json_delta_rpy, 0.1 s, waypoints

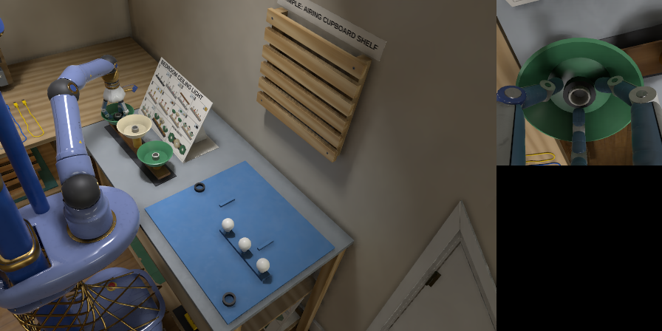R 365 509 99, 0 -1 -100, -62 -78 0, 47, tips 0 -31 146, 27 16 146, -28 15 146. Base. Camera -50 -908 1200, 46 54 -70, 81 -58 8

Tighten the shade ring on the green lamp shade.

{"arm": {"position": {"x": -0.7, "y": -0.4, "z": -0.3}, "rotation": {"roll": 0.0, "pitch": 0.0, "yaw": 12.3}, "grip": 0.36, "thumb": {"thumb_x": 0.0, "thumb_y": -2.3, "thumb_z": 1.0}, "index": {"index_x": 0.9, "index_y": 0.3, "index_z": 0.0}, "middle": {"middle_x": -0.9, "middle_y": 0.4, "middle_z": 0.0}}, "base": {"forward": 0.0, "left": 0.3, "turn_left": 0.0}}
